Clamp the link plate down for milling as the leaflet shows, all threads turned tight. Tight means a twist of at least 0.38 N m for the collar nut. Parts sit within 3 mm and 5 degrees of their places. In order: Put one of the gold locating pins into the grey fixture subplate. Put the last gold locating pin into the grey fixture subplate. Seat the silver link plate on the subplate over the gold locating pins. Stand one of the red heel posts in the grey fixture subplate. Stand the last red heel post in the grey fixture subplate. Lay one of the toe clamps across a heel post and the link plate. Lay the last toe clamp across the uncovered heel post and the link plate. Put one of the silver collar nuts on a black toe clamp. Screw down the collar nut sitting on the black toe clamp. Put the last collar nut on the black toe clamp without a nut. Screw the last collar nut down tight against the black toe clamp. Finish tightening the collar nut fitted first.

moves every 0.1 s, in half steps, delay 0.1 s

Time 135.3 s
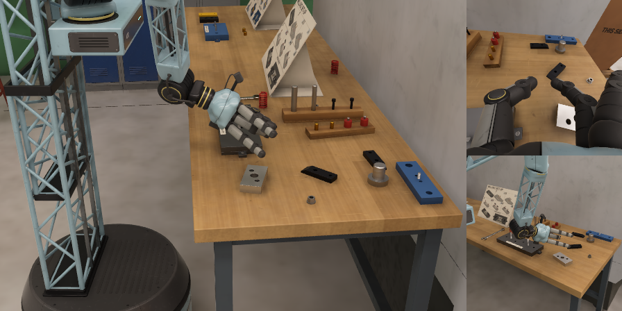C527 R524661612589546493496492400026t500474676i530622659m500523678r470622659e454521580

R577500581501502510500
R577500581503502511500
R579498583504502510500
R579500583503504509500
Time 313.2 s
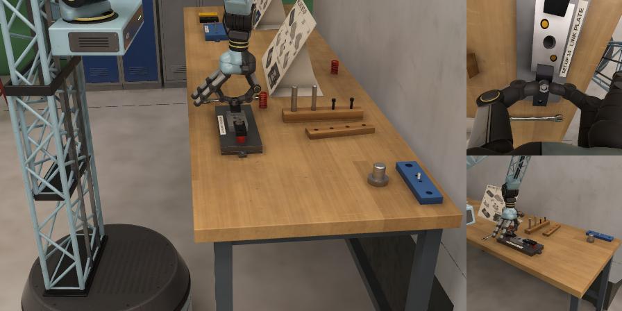C527 R497672681493600498403493477014t500480658i530624657m500518660r470625657e482509617

R499502499500498500500t500512492i500493506m500478486r500494505
R500502500500504500500t500518489m500471479r500493506
R500500500500506500500i500492506m500473481r500492506
R500500500500508500500t500518490i500492506m500471481r500492506
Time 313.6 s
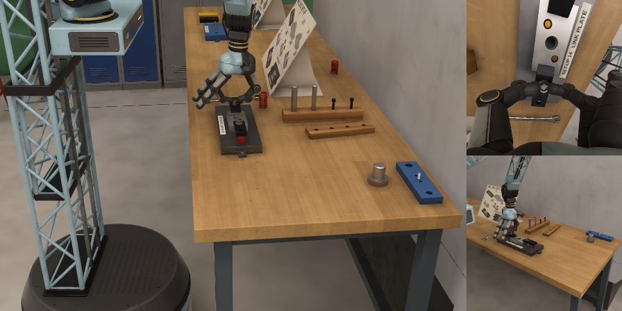C527 R497672680493600498403493478010t500481656i530617663m500515658r470618663e482509617

R500502500500510500500i500492506r500492506
R500502500500512500500i500492505r500492505
R500504500499514501500i500492505r500492505
R500504500500514503500i500492505r500492505
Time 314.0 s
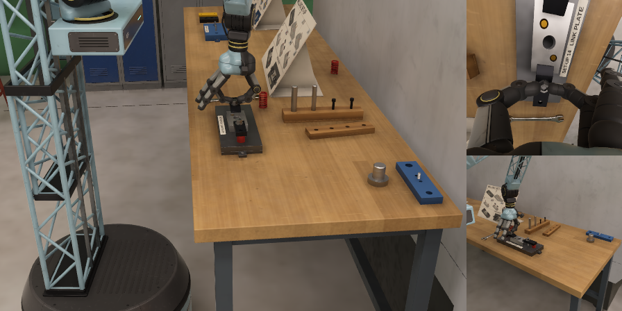C527 R497672680494600498401493485011t500482657i530607670m500516659r470608670e482509617

R500504500501514501500i500492505r500492505
Rr500492505
hold
hold
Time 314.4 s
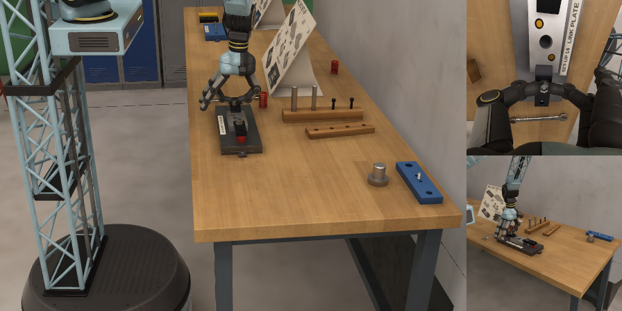C527 R497672681493600499401493490011t500482657i530600674m500516659r470599675e481509617

R500504500499512501500
R500504500499524501500
R500504500500528500500
R500504500500528500500
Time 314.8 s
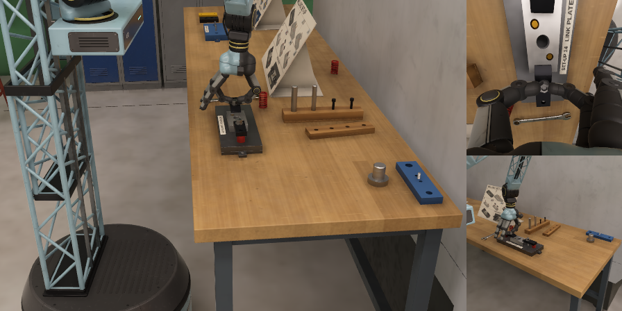C527 R497672681493600500400493501011t500481657i530600675m500516659r470598676e481508617

hold
hold
R500504500500504500500
hold
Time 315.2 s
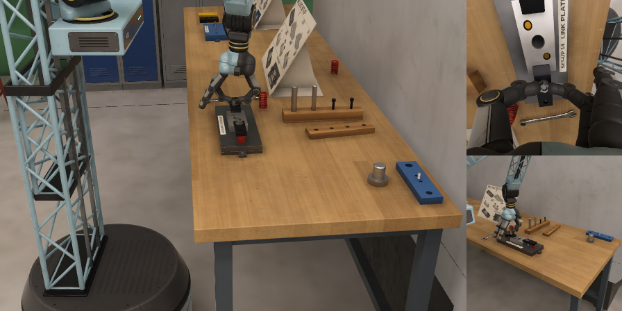C527 R497672681493600500401493508011t500481657i530600675m500516659r470598676e481508618

hold
R500504500499512501500
R500504500499520501500
R500504500500516500500
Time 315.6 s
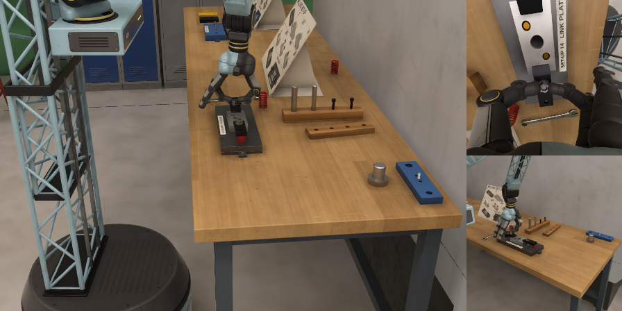C527 R497672681493600500401493514012t500481657i530600675m500516660r470598676e481508618

hold
hold
R499502501t500514492m500476485r500501499
R499498501t500505498m500491496r500500499
R499496501t500499500m500499500r500500501
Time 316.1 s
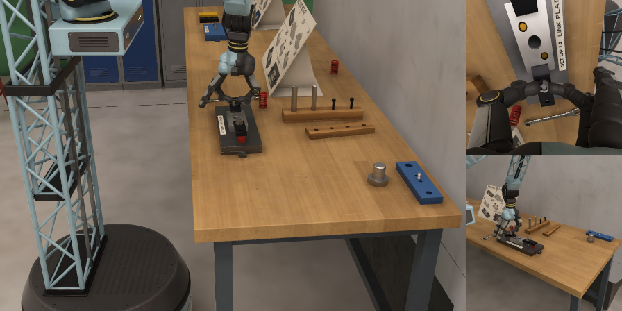C527 R497672681494600501401494516012t500481657i530600675m500516660r470598675e481507618

Rm500501500r500500501
Rr500499501
R500494500t500500499m500501499
R500476500t500497499m500502499r500498500e483486491
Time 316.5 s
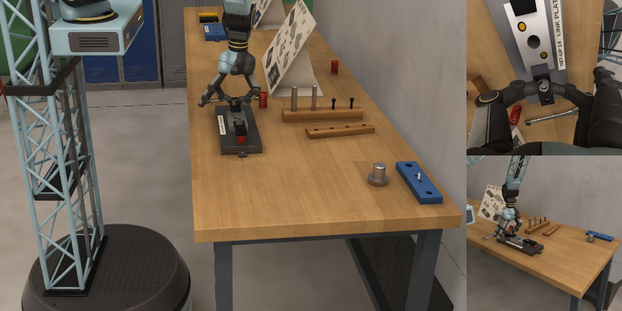C527 R497671681493600501402493517016t500479658i530600675m500518660r470594678e481507618

R500458500500500500500t500498499i500502499r500506496
R500446497501488499500t500495500i500508495m500505500r500511494
R500444494501472499500t500493501i500514491m500507501r500525485
R499444490501464499500t500490501i500518488m500510500r500525484
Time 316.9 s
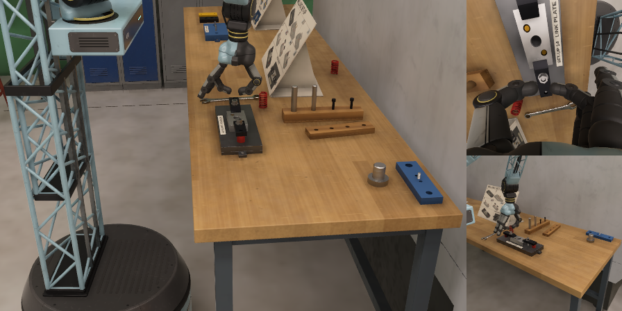C527 R497661680494600501400494508024t500475657i530606671m500522660r470598676e473500616

R500446486503462497500t500488502i500514490m500511500r500519487
R503446483503460497500t500488505i500511491m500512504r500515488
R503448480502460496500t500489508i500506495m500512509r500512490
R502448479500460497500
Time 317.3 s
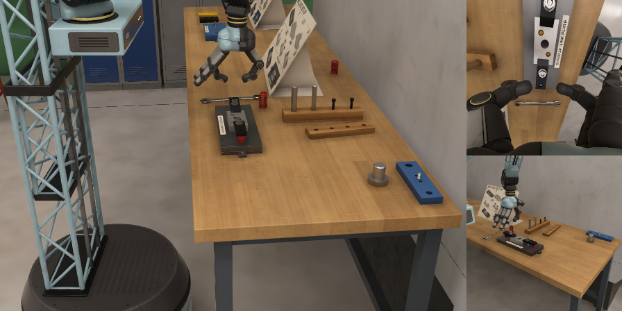C527 R497650677496600501402497479050t500462661i530619662m500536664r470618663e462493611

R501448477500462497500r500508493e446482469
R502450476500462497500i500503497m500501502
R503452475500462497500i500502498r500503497
R503454475500462497500i500502498
